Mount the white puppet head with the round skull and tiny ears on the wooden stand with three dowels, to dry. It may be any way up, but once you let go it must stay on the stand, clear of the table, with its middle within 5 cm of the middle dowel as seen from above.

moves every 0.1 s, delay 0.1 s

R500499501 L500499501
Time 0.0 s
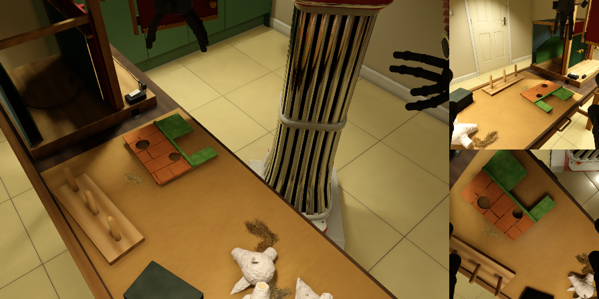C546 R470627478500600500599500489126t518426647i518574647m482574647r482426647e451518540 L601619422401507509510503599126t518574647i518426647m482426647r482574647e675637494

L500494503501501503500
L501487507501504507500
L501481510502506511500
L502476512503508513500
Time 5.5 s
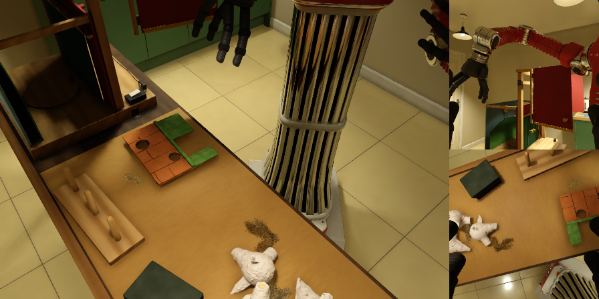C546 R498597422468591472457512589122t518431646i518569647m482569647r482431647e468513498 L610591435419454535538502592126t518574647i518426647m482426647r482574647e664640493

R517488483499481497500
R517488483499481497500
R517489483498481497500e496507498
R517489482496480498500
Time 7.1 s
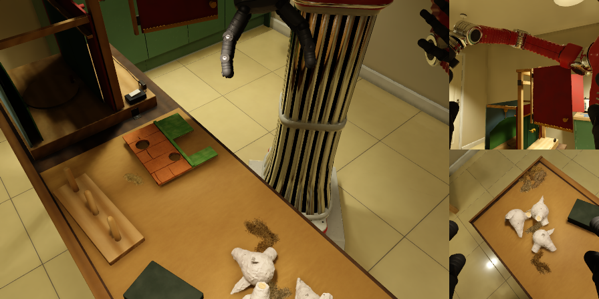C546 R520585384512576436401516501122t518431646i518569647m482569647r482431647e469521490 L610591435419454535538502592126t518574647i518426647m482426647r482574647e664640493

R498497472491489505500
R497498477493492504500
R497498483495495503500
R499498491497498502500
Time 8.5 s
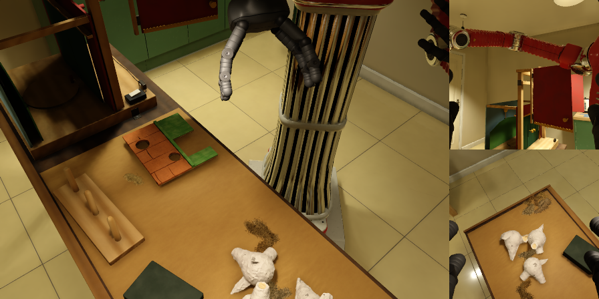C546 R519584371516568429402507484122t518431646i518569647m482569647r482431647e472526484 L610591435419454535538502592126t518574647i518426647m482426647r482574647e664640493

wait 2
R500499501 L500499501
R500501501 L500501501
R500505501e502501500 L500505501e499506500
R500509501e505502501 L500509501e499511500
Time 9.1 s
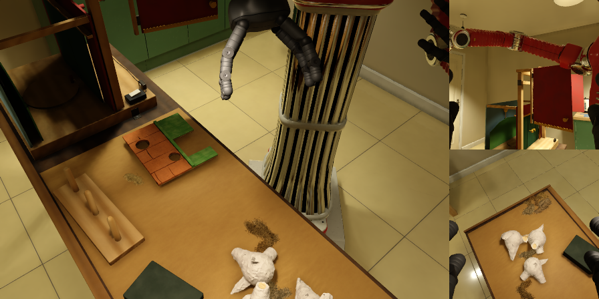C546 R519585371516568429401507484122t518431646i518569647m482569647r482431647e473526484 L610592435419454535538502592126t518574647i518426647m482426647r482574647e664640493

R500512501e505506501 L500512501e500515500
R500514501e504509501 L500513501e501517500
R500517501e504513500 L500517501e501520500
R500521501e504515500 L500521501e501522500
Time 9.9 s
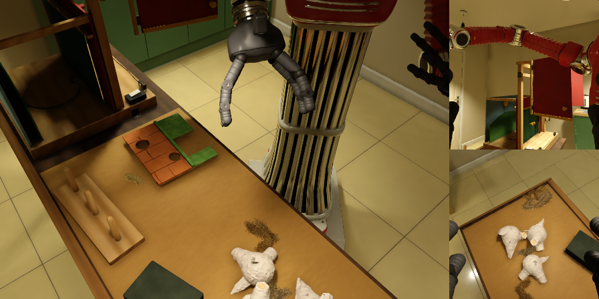C546 R519601371516568429402507484122t518431646i518569647m482569647r482431647e476536484 L610608435419454535538502592126t518574647i518426647m482426647r482574647e664657494

R500520501e502519500 L501521500e501522500
R501519501e502518500 L501520500e501522500
R501520501e502519499 L500520501e500522500
R500521501e502518499 L500520501e500522500
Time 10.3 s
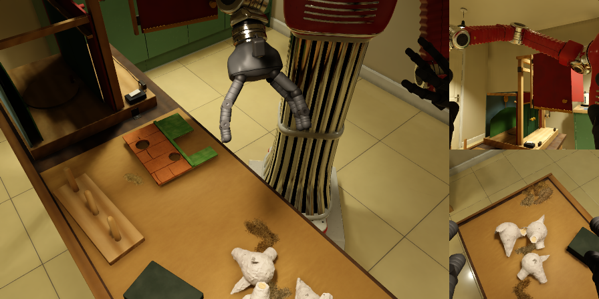C546 R519610371516568429402507484122t518431646i518569647m482569647r482431647e477542483 L610617434419454535538502592126t518574647i518426647m482426647r482574647e665664494

R500520501e502519499 L500519501e500522500
R500520501e501519499 L500520501e501522500
R501520501e501519499 L500520501e501522500
R500520501e501519499 L500520501e500522500
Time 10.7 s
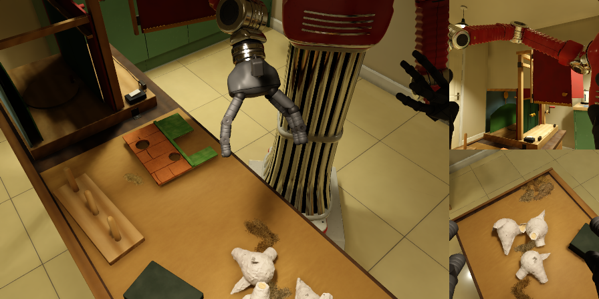C546 R519619371516568429401507484122t518431646i518569647m482569647r482431647e477550483 L610626435419454535538502592126t518574647i518426647m482426647r482574647e665673494

R500520501e501519499 L500520501e500522500
R500520501e500520499 L500521501e500522500
R500519501e500520499 L500520501e501522500
R500519501e499520499 L500519501e501523500
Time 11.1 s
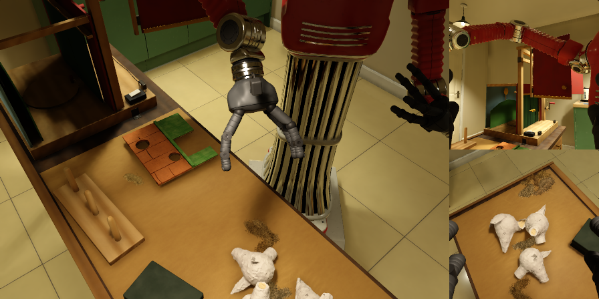C546 R519629371516568429402507484122t518431646i518569647m482569647r482431647e478560483 L610636435419454535538502592126t518574647i518426647m482426647r482574647e665684494

R500521501e500521498 L500521501e501523500
R500522501e500521498 L500522501e500523500
R500520500e500520498 L500520500e500522500
R500520501e500520498 L500519501e500523500
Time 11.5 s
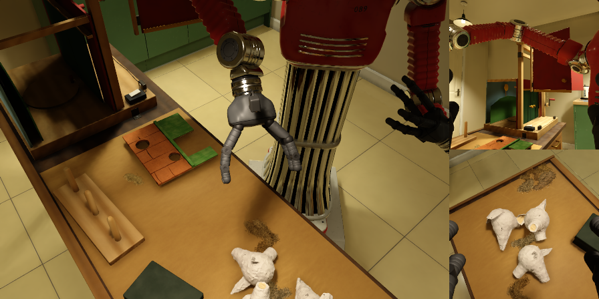C546 R519638371516568429402507484122t518431646i518569647m482569647r482431647e478568482 L610645435419454535538502592126t518574647i518426647m482426647r482574647e665694493

R500519501e500520499 L500519501e501523500
R500521501e500520498 L500521501e501523500
R500521500e500520498 L500521501e501523500
R500521500e500520498 L501521501e501523500
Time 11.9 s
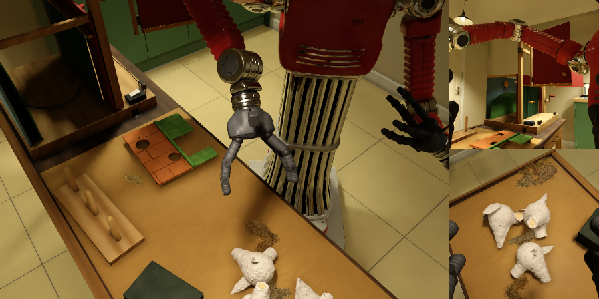C546 R519646371516568429401507484122t518431646i518569647m482569647r482431647e477574482 L610653435419454535538502592126t518574647i518426647m482426647r482574647e665701493

R500519501e500519499 L501520500e501523500
R500520501e499519499 L500520501e501523500
R500520501e500520498 L500520501e501523500
R500521501501500500500e500520498 L500521501e501523500
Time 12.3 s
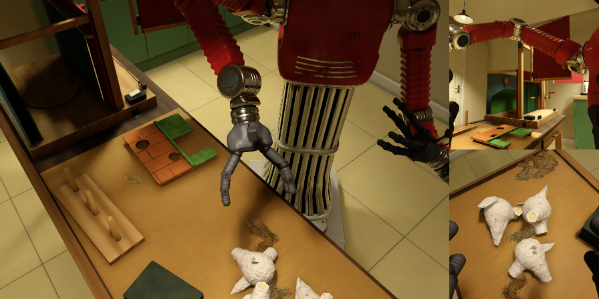C546 R519655371516568429402507484122t518431646i518569647m482569647r482431647e477582481 L610662434419454535538502592126t518574647i518426647m482426647r482574647e666711493

R500519501e500518498 L500520500e501523500
R500521501e500519498 L500521501e501523500
R501520501e499519498 L500519501e501523500
R500519501e499518498 L500519501e501523500
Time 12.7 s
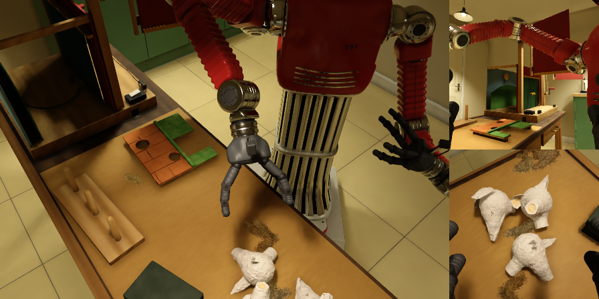C546 R519665371516569430402507484122t518431646i518569647m482569647r482431647e477591480 L610671435419454535538502592126t518574647i518426647m482426647r482574647e666720493

R500520501e500518498 L500520501e501523500
R500519501e500517498 L500519500e501522500
R500519501e500518498 L500520501e501522500
R500518500e499518498 L500519501e502523500
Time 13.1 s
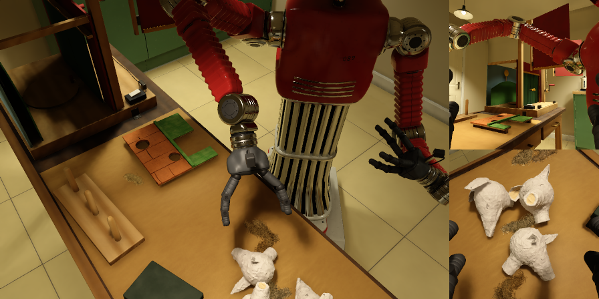C546 R519674371516569430402507484122t518431646i518569647m482569647r482431647e477598480 L610680434419454535538502592126t518574647i518426647m482426647r482574647e667730493

R500517501e499518499 L500518501e502523500
R500515501e498517500 L500516501e502522499
R500512501499500500500e498515501 L501512501e502521498
R500509501e499512500 L501509501e502516499
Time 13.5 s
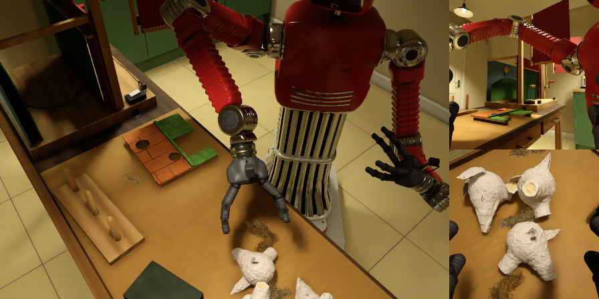C546 R519681371516569429402507484122t518431646i518569647m482569647r482431647e476605479 L610688435419454535538502592126t518574647i518426647m482426647r482574647e667739492

R501505501e500507500 L500506501e502510499
R500500501
R500500502
hold
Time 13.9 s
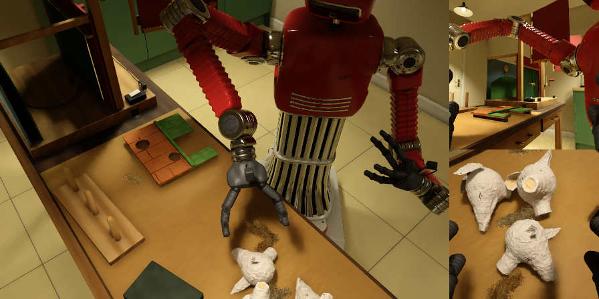C546 R519684371516568429402507484122t518431646i518569647m482569647r482431647e476608480 L610691435419454535538503592126t518574647i518426647m482426647r482574647e668744492

hold
hold
hold
R502511497t500505500i500497500m500497500r500503500e496513492
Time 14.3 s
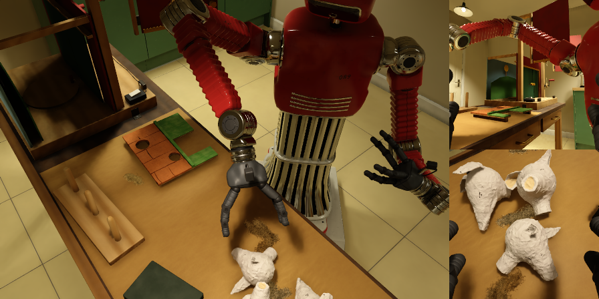C546 R519684371516568429402507484122t518431646i518569647m482569647r482431647e476608480 L610691435419454535538502592126t518574647i518426647m482426647r482574647e668744492

R503524493501500501500t500506500i500496500m500496500r500504500e491526485
R503537490502500501500t500505500i500496500m500496500r500504500e487539480
R504540489i500496500m500496500r500504500e486546479
R504542488501501500500t500501500i500496500m500496500r500504500e492544479
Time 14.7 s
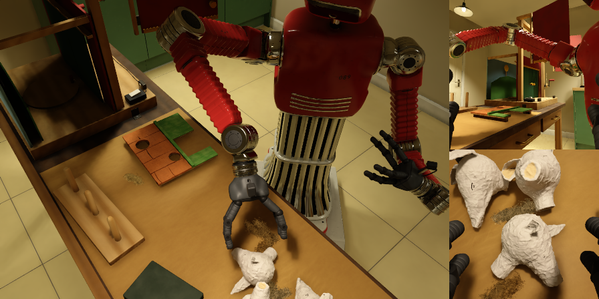C546 R521698367516570430401506484110t518438647i518564647m482564647r482436647e472622472 L610691435419454535538502592126t518574647i518426647m482426647r482574647e668744492

R504541487t500501500i500496500m500496500r500504500e501536479
R505533486t500500501i500501500m500501500r500499500
R504523488t500506501i500490501m500490501r500510501
R502513490t500500499i500500499m500500499r500500499
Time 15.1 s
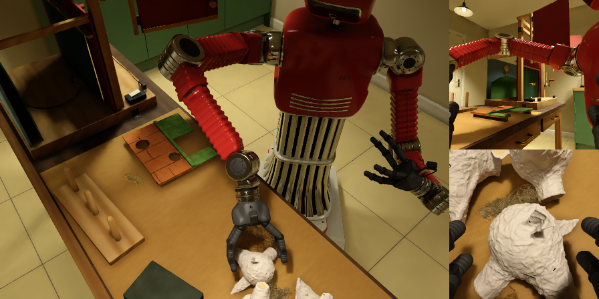C546 R522712361515571431401507485104t518439647i518560647m482560647r482440647e474634465 L610691435419454535538502592126t518574647i518426647m482426647r482574647e668744492

R502509493t500501500i500498500m500498500r500502500
Rt500499499i500503499m500504499r500497499
R500500499
R500498501
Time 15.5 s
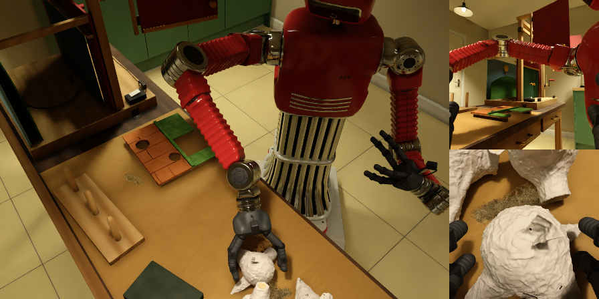C546 R522715359515570431401507485102t518440646i518559647m482559647r482441647e475636463 L610691435419454535538502592126t518574647i518426647m482426647r482574647e668744492

Ri500501500r500499500
Rt500504500i500498500m500498500r500502500
Rt500507500i500495500m500495500r500505500
Rt500510500i500491500m500491500r500509500
Rt500509500i500490500m500490500r500510500
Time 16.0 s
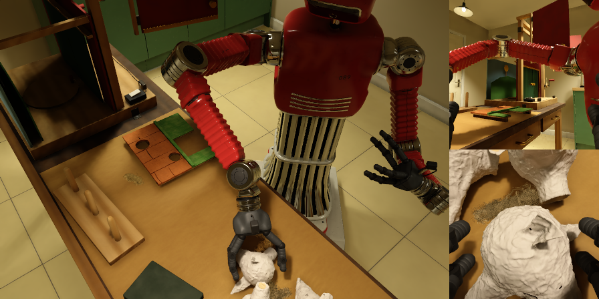C546 R523715359515570431401507485097t518444646i518557647m482558647r482443647e475636463 L610691435419454535538502592126t518574647i518426647m482426647r482574647e668744492

Rt500507500i500489500m500489500r500511500
Rt500504500i500489500m500489500r500511500
Rt500504500i500489500m500489500r500511500
Rt500505500i500495500m500495500r500505500
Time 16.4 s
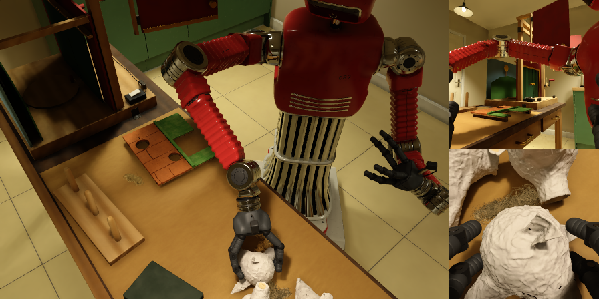C546 R522715359515570431401507485073t518454646i518543647m482545647r482456647e475636463 L610691435419454535538502592126t518574647i518426647m482426647r482574647e668744492

Rt500507500i500495500m500501500r500499500
Rt500504500i500496500m500501500r500499500
Rt500502500m500495500r500505500
Rt500508500i500486498m500484499r500515499
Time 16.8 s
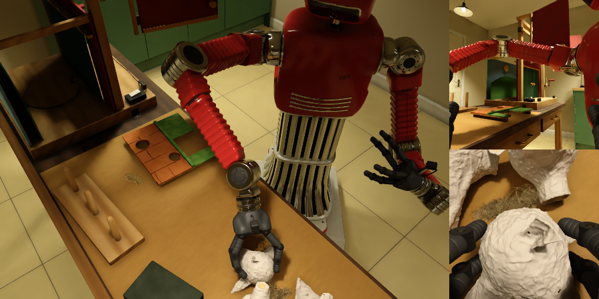C546 R522715359515570431401507485063t518460646i518538647m482545647r482456647e475636463 L610691435419454535538502592126t518574647i518426647m482426647r482574647e668744492

Rt500515498i500477495m500475496r500525496
Rt500517497i500474494m500473495r500528495
Ri500477494r500528494
hold
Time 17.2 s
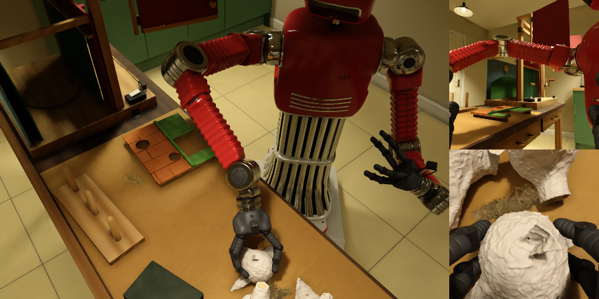C546 R522715359515570431401507485054t519464646i518534646m482540646r482458646e475636463 L610691435419454535538502592126t518574647i518426647m482426647r482574647e668744492

Rt500513498i500479495m500477496r500525496
Rt500511498i500480495m500478496r500524496
Rt500510498i500482496m500479497r500522497
Rt499509498i500483496m500481497r500521497
Rr500520497
Ri500484496m500482497
Rm500481497r500522497
R500497501t500510498i500483496m500480497r500523496
R499489502500500501500
R497480504499501502500
R494472506498504505500r500522497e492492510
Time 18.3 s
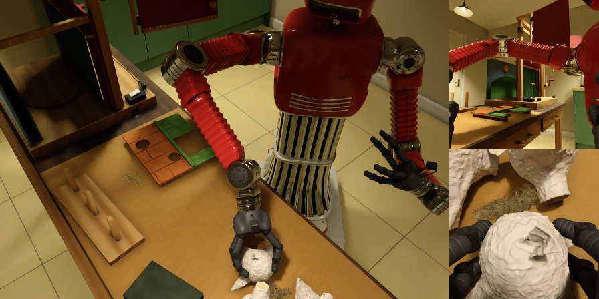C546 R522714360515571431401506485053t519464646i518534646m482540646r482459646e475635463 L610691435419454535538502592126t518574647i518426647m482426647r482574647e668744492

R490469508497508509500e492494509
R483466510496511511500
R479463513495513513500
R473465515495513513500e493489512
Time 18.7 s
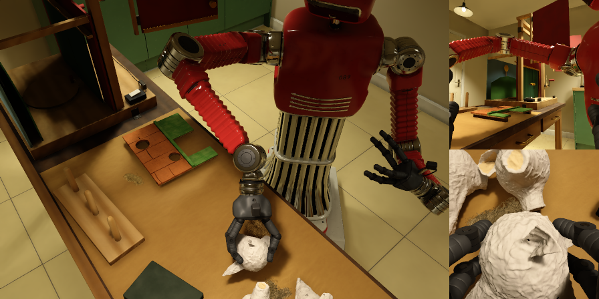C546 R518702362500569427400495495053t519464646i518534646m482540646r482459646e473630467 L610691435419454535538502592126t518574647i518426647m482426647r482574647e668744492

R468467516495513514500e491492513
R462470517495513514500e493490513
R461470517495513514500e495486514
R457472518496514514500e494488514
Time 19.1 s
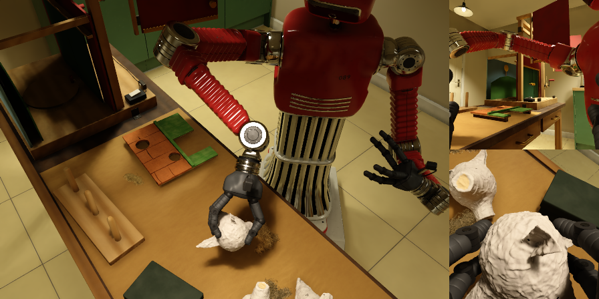C546 R502687370470559425405474517053t519464646i518534646m482540646r482459646e469623474 L610691435419453535538502592126t518574647i518426647m482426647r482574647e668744492

R456476518497513513500
R455478518496513513500
R454480519496513513500
R452482519497513513500
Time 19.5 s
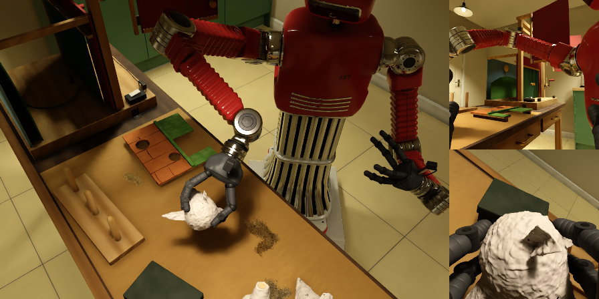C546 R483677377447547430416458535053t519464646i518534646m482540646r482459646e466620480 L610691435419454535538502592126t518574647i518426647m482426647r482574647e668744492

R451484519497513513500e492500511
R452486518497513514500e492503508
R451489518497513514500
R450489518496513514500
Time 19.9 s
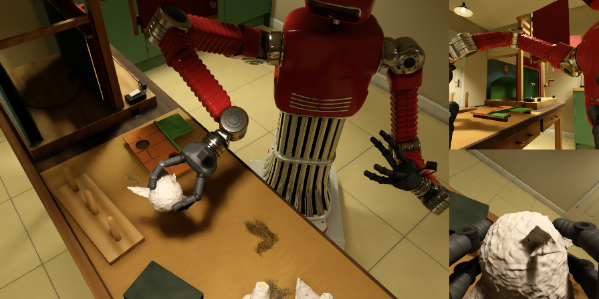C546 R464671384430535438431447549053t519464646i518534646m482540646r482459646e463620484 L610691435419454535538502592126t518574647i518426647m482426647r482574647e668744492

R450491518496513514500
R451494517497513514500
R453497516497513514500
R455499516497513514500
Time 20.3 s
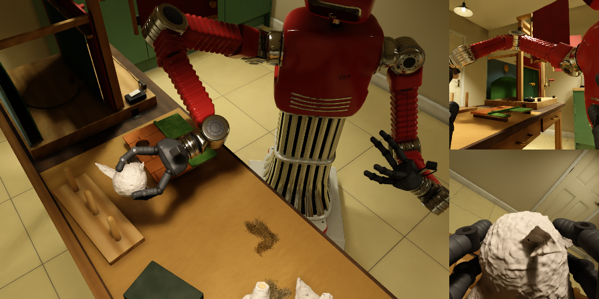C546 R443668392414516451453438563053t519464646i518534646m482540646r482459646e461621486 L610691435419454535538502592126t518574647i518426647m482426647r482574647e668744492

R456501515497513515500
R458502514497513515500
R461505513498513515500
R467506511498511513500
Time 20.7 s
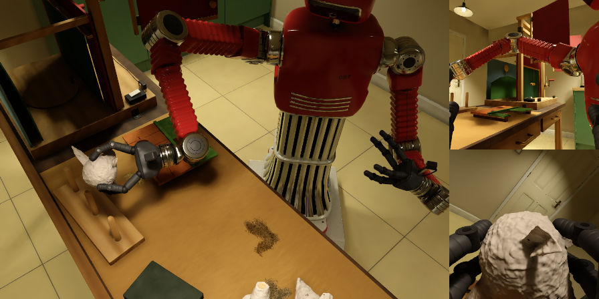C546 R424668398405496468478434572053t519464646i518534646m482540646r482459646e461625483 L610691435419454535538502592126t518574647i518426647m482426647r482574647e668744492

R475506508498509510500
R480506507498506507500
R484505506
R490503505
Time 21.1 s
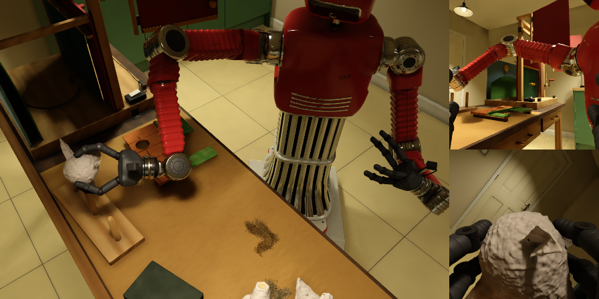C546 R412671402404480481499434575053t519464646i518534646m482540646r482459646e462632478 L610691435419454535538502592126t518574647i518426647m482426647r482574647e668744492

hold
hold
hold
R500502501
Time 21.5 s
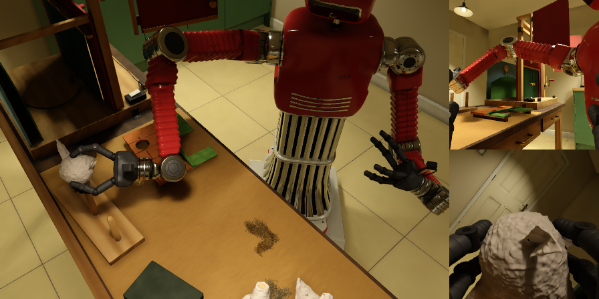C546 R410672403404480481499434575053t519464646i518534646m482540646r482459646e461632478 L610691435419454535538502592126t518574647i518426647m482426647r482574647e668744492

R500505502
R500508502
R500509502
R500510501
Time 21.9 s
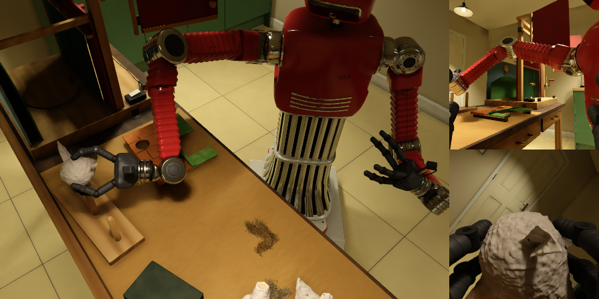C546 R410675403404480481499434575053t519464646i518534646m482540646r482459646e462634477 L610691435419454535538502592126t518574647i518426647m482426647r482574647e668744492

R500511500
R500511501
R500511501e498510498
R500510501i501484497m501481497r501522497
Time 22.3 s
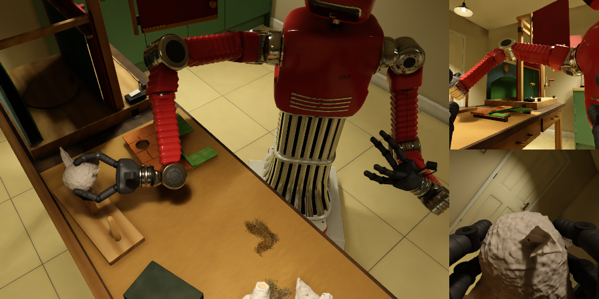C546 R410680403404480481499434575053t519464646i518534646m482540646r482459646e462637475 L610691435419454535538502592126t518574647i518426647m482426647r482574647e668744492

R500510501
R501507500
R501504501
R500501501
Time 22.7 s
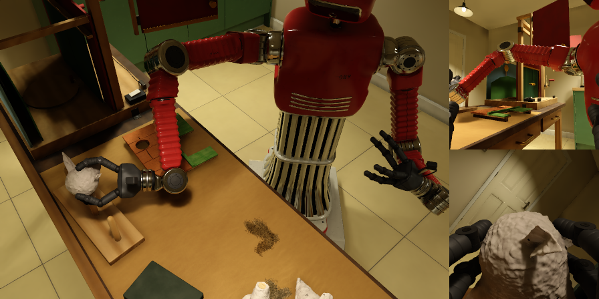C546 R410684403404480481499434575053t519464646i518534646m482540646r482459646e462639474 L610691435419454535538502592126t518574647i518426647m482426647r482574647e668743492

hold
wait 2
R500498502t500505499i501492499m501490499r501511499
Rt500499500i500499500m500499500r500501500
R501499503i500501500m500501500r500499500
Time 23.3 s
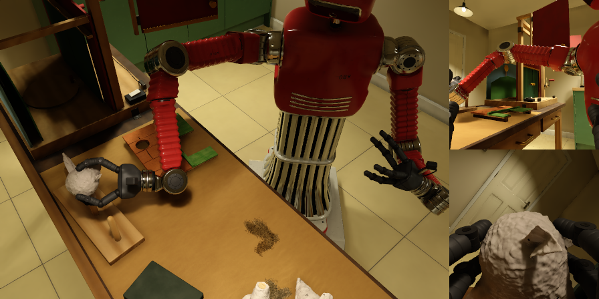C546 R410684403404480481499434575055t519463646i518534646m482541647r482458646e462639474 L610691435419454535538502592126t518574647i518426647m482426647r482574647e668743492

hold
R501498502t500499500i500501500m500501500r500501500
R500498502r500499500
Rt500495500i500505500m500504500r500496500
